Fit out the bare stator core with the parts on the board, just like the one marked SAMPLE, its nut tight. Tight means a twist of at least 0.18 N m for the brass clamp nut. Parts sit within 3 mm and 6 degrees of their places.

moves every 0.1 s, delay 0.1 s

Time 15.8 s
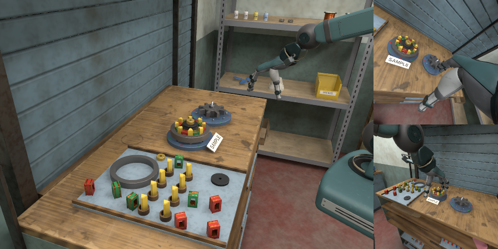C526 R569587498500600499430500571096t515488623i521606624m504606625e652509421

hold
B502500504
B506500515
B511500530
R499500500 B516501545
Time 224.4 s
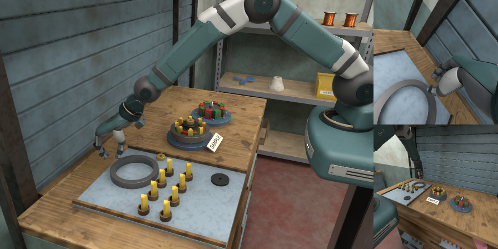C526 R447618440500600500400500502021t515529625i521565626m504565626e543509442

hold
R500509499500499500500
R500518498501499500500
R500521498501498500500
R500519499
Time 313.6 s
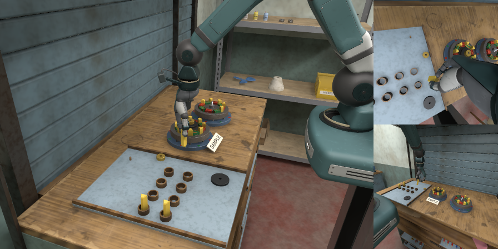C526 R501603453518580443476560576000t516542623i518565609m507544574e569485448

R507500566500473500500
R507500566500473500500
R508501566500472500500
R508501565500472500500
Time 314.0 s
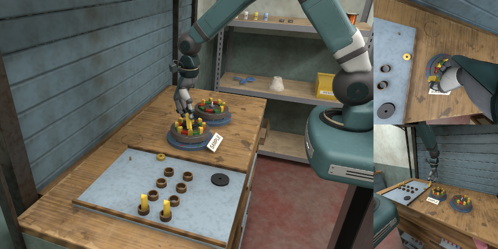C526 R505603481539580454448560561000t516542623i518565609m507544574e567489460

R508500565500472500500
R508500565500473501500
R508500565500473501500
R508500564500472500500
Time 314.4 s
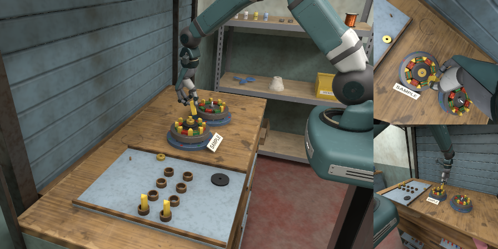C526 R509603510554580473429560535000t516542623i518565610m507544574e565495473

R509500563500472500500
R509501562500473500500
R508504555500476500500
R507508544500481501500
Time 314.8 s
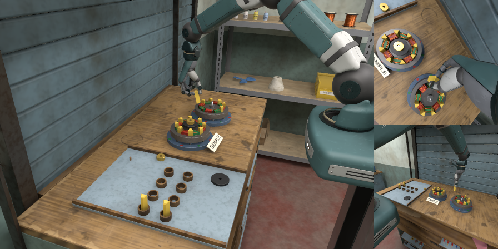C526 R513603538560580496421561505000t516542623i518565610m507544574e564505486

R504513525501489501500
R502516510500495500500
R500511502500498500500
R499504500
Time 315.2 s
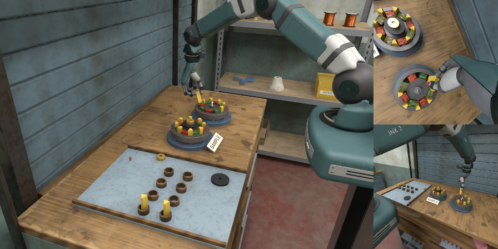C526 R515609548561579505421561493000t516542623i518565610m507544574e562513493

hold
hold
hold
R498503499500501500500
R497506498500502500500
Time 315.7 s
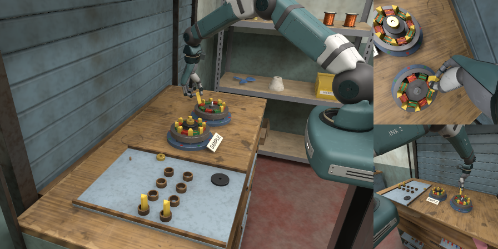C526 R514609548560580505421560493000t516542623i518565610m507544574e562513493

R499507498
R502507499
R506505500
R507504500
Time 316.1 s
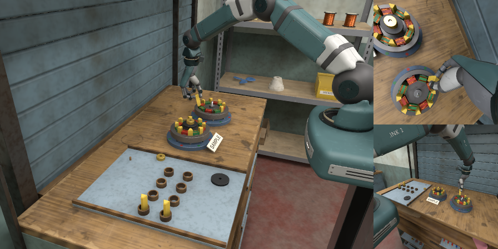C526 R514612547560580504420560494000t516542623i518565610m507544574e562515493

R507504500
R507506500
R506509500
R504511500
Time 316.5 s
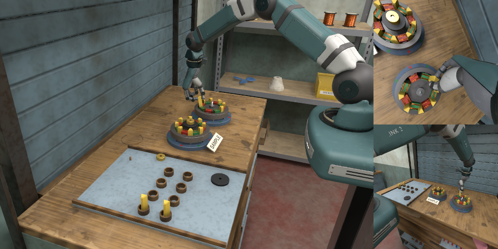C526 R517614547560580504420560494000t516542623i518565609m507544574e563514493

R502512500
R502512500
R503511500
R503508500
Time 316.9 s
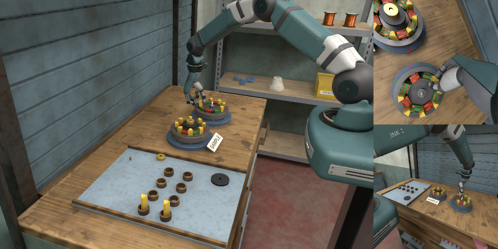C526 R518618547560580504420560494000t517542623i518564608m507544574e562515494

R503505500
hold
hold
hold
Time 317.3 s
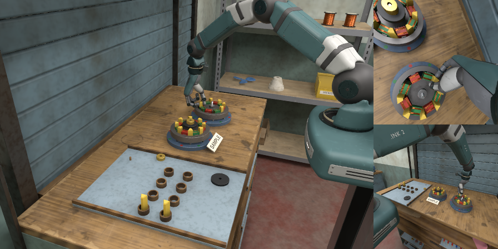C526 R518620547560580504420560495000t517542623i518564608m507544574e562516495

Rt508483500i500499500
Rt512485498
hold
Rt503489499i500501500
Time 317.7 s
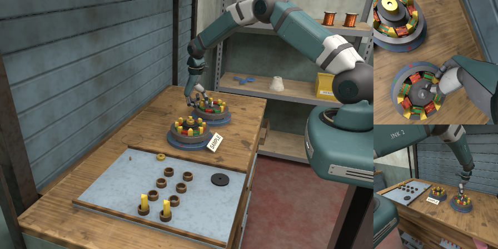C526 R518620547560580504420560494009t525530622i518564608m507544574e562516495

Rt495498501
Rt493501502
Rt494504502
Rt497503501
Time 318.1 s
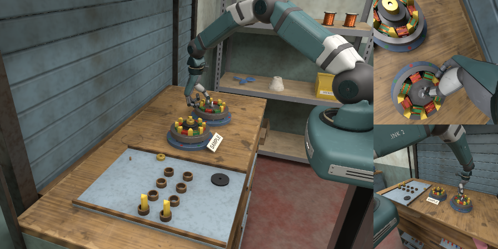C526 R519620547560580504420560494013t522526623i518564608m507544574e562516495

hold
hold
R497499500t498491495
R494496500t497489486
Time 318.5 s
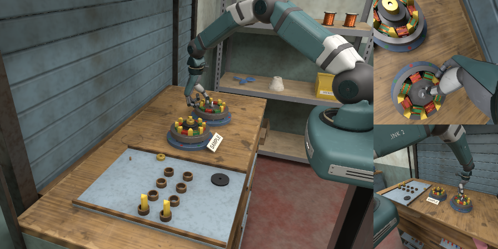C526 R518620547560580504420560494011t520528623i518564608m507544574e562516495

R494485500t496489484
R495474496500501500500t497496487
R493473480500507500500t499504494
R489479462500515500500t501509498
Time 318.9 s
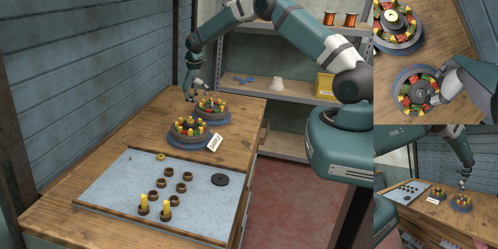C526 R516613546560580503420560496021t516518607i518564608m507544574e562514493

R485488448500520500500t501511500
R484495440500523500500t501510500
R484499437500525500500t500503499i501494498m500500499
R483500436500525500500t500500499i500495500m499500500
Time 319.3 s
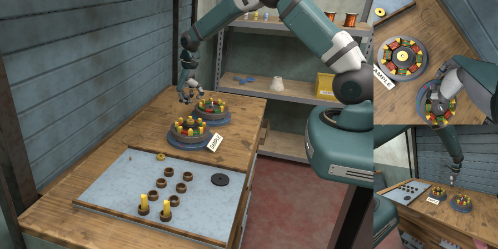C526 R510609522558580485422560520009t518530607i518564608m507544574e562504483

R483500435500525500500t500501500
R483500436500525500500
R484500436500525500500t500504500
R484500436500525500500t501503498i501496498m501500500
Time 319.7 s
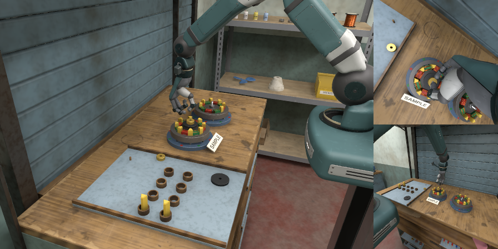C526 R502609494549580465435560546005t517531607i518560608m506544574e561497470

R483500436500525500500t501510495i502490495m501500497
R483500436500525499500t500501499i500498499m501500500
R483500435500525499500t499499502i499504502m500500501
R484500435500525500500
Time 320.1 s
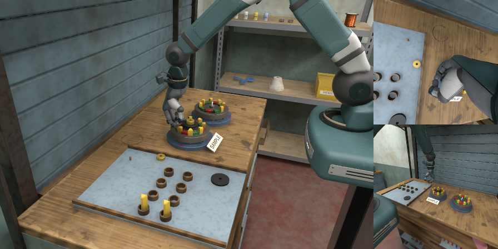C526 R495609465534580450456560566000t518537604i519554605m507543573e559494457

R484500436500525500500t500498502i499504502
R484499436500525500500
R483500436500525500500
R483500436500525501500
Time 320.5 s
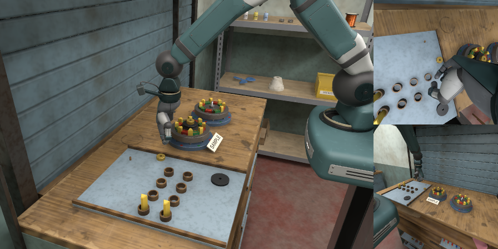C526 R487609437514580441483560578003t518534606i518560608m507544574e557493445

R484500435500525501500
R484500437500525500500
R485502443500522500500
R488506454500518500500
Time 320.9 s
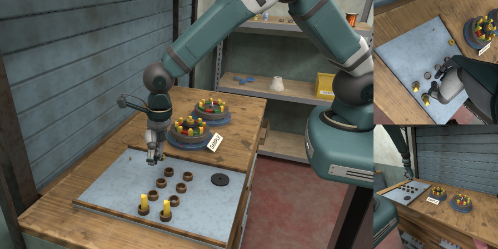C526 R480609410492580440511560579003t518534606i518560608m507544574e555496432

R493511472500511500500
R497514489
R499510498500501501500
R500504501
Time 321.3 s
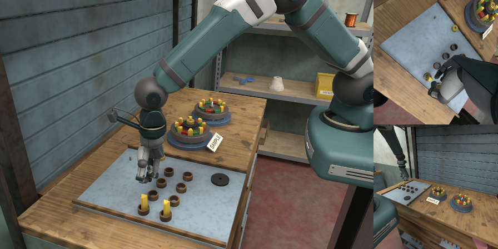C526 R477614399484580442522560577003t518534606i518560608m507544574e551501424

hold
hold
Rt500498508
Rt500503510
R500500500t499502509
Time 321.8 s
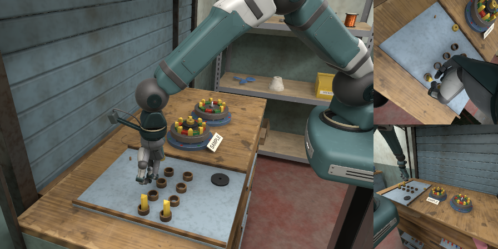C526 R477614399483580442522560577003t518534608i518560608m507544574e551501424

Rt499500507
Rt499497505
Rt499496505
Rt499497504
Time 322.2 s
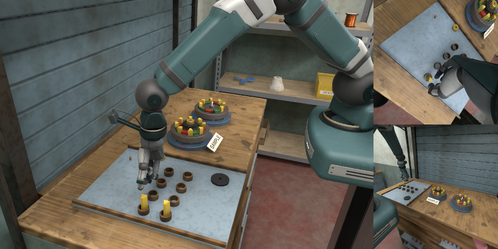C526 R477614399483580442522560577005t516531621i518560608m507544574e551501424

Rt499497503
Rt499497502
Rt499497502
Rt499497501
Rt500498501
R500501500
R500507499500499500500
R500514499
R499519499500499500500
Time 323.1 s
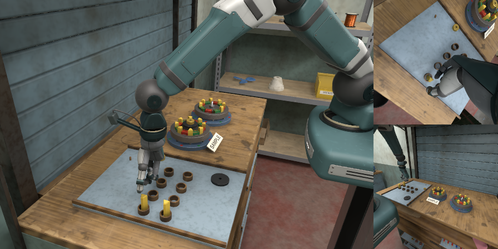C526 R477615399484580442521560577010t515526625i518560608m507544574e551502424

R500520499
R500515498
R500510497
hold
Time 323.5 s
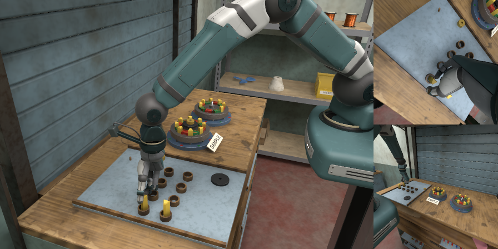C526 R477623399484580442521560577010t515526625i518560608m507544574e547506423

hold
R500500500
hold
Rt500491500
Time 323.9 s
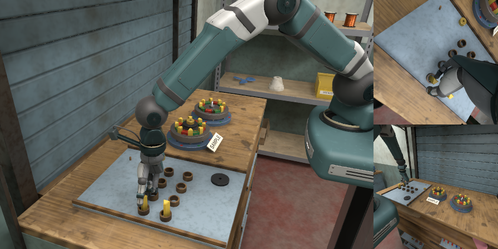C526 R476624398484580442521560577010t515526625i518560608m507544574e547507423

Rt500506500
Rt500517499
hold
Rt500512499
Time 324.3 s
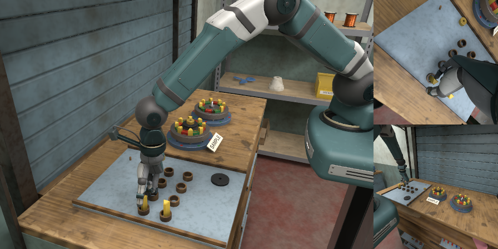C526 R476624398484580442521560577007t515529625i518560608m507544574e547507423

Rt501509498
Rt502512496
Rt501513496
Rt501513495
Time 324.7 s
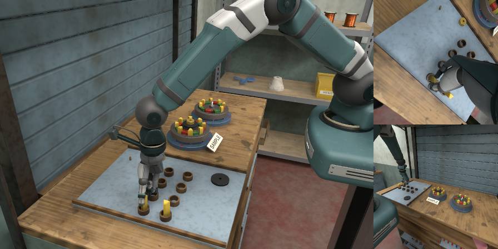C526 R476624398484580442521560577000t515538625i518562608m507544574e547507423

Rt501513495
hold
hold
R500497500
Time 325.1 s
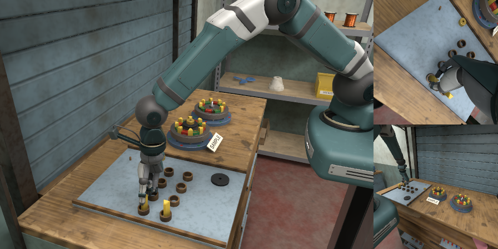C526 R476624398484580442521560577000t515541623i518563608m507544574e547507423

R500491500
R500480500
R500470501500499500500
R501459506500496500500
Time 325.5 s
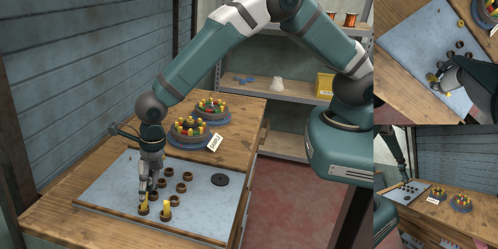C526 R476620398484580442521560577000t515542623i517565609m507544574e549504423

R504455514500492500500
R509468535500481500500
R514486555500470500500
R516497565500464499500
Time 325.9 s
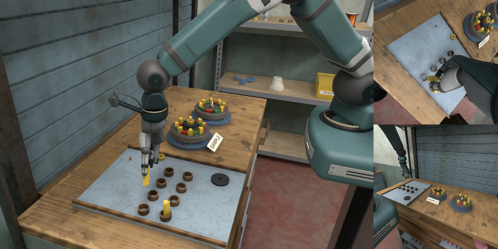C526 R479604405493580440509560579000t515542623i517565610m506544574e556495429

R517500566500463500500
R517500565500463500500
R518500565500463500500
R518500565500463500500
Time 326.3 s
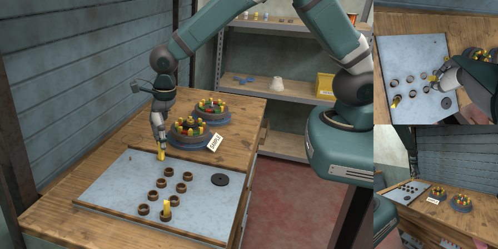C526 R487603433524580445468560573000t515543623i517565610m506544574e559492441

R518500564500463500500
R518500563500463500500
R518500563500462499500
R519500563500462499500
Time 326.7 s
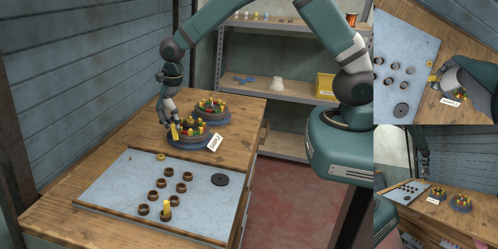C526 R495603462549580465435560546000t515543623i517565610m506544574e561492453

R519500562500463500500
R520500562500463500500
R521500562500462500500
R521500562500462500500
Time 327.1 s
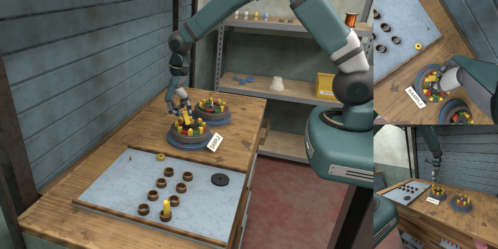C526 R504603490560580496420560505000t515543623i517565610m506544574e562493464

R521500562500463500500
R521500562500463500500
R521501560500463500500
R519503553500468500500
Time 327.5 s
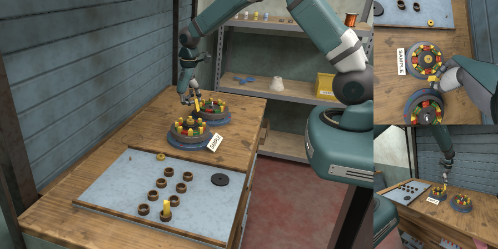C526 R513603518554580528429560463000t515543623i517565610m506544574e565496475

R516507543500474500500
R509513526500484500500
R503516510500493500500
R500511501
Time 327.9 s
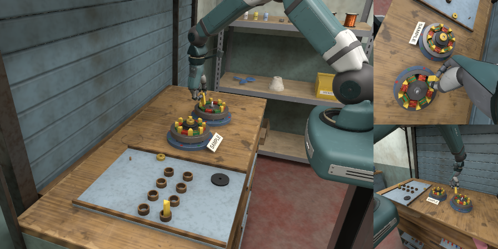C526 R519606537540580545448560439000t515543623i517565610m506544574e566500483

hold
hold
hold
hold
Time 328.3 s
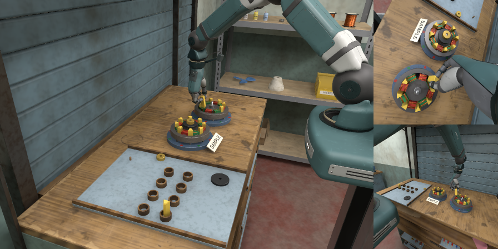C526 R519609538539580546449560439000t515543623i517565610m506544574e565502484

R499503498500499500500
R499506498
R500507499500499500500
R501507501
R503505504
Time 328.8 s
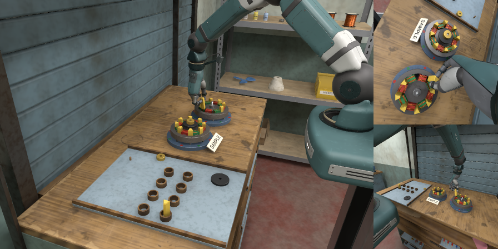C526 R518611537538580546450560438000t515543623i517565610m506544574e565502484

R505504505
R506505505
R505507505
R504509504
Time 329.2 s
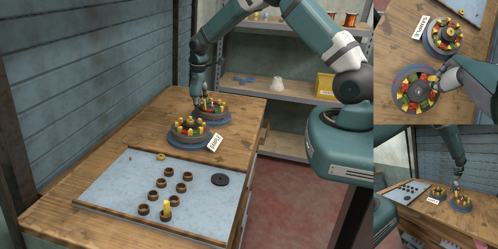C526 R520613539538580546450560438000t515543623i517565610m506544574e565503485

R503510503
R502511502
R501512501
R501511502
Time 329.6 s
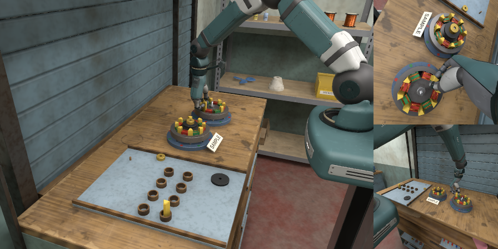C526 R521617540538580546450560438000t515542623i517565608m506544574e564505487

R502509503
hold
hold
hold
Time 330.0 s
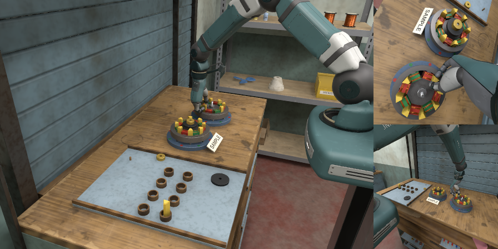C526 R521620540538580546450560438000t515542623i517565608m506544574e564507488

Rt508482501i500499500
Rt513482499
Rt514484498
Rt503488499i500501500
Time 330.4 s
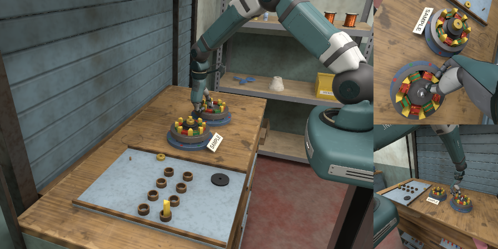C526 R521620541538580546450560438011t524528623i517565608m506544574e564507488

Rt494497501i500500501
Rt491501502i500499500
Rt494504501i500499500
Rt497504501
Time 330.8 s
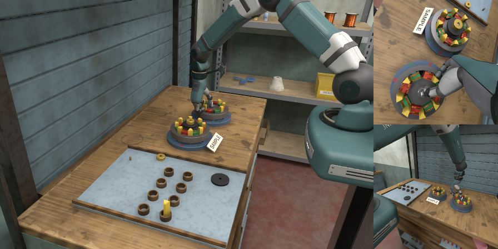C526 R521620541538580546450560438016t521523624i517565609m506544574e564507488

hold
hold
R498499498t498492495i500499499
R496495495t498491486
R496483495t497491483
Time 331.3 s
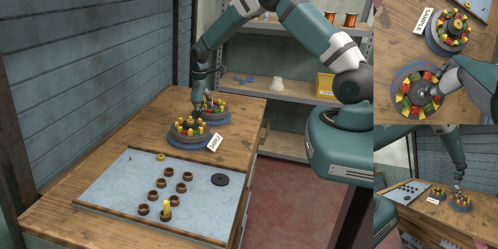C526 R521620540538580546450560438014t519526624i517565608m506544574e564507488

R496472493500502500500t498496486
R494473476500513500500t500506493
R490481457500525500500t501513498
R487491442500533500500t501511499
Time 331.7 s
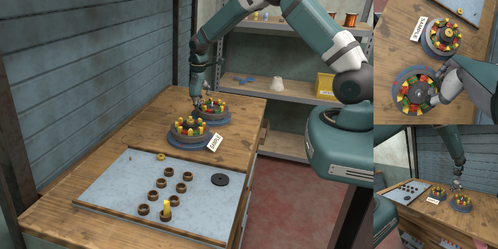C526 R519611535542580543445560442020t516519607i518564608m506544574e565501483

R486497436500537500500t501510499
R486500433500539500500t500500498i501494498m500500499
R486500433500539500500t500499500i500495500m499500500
R486500432500539500500t500500501
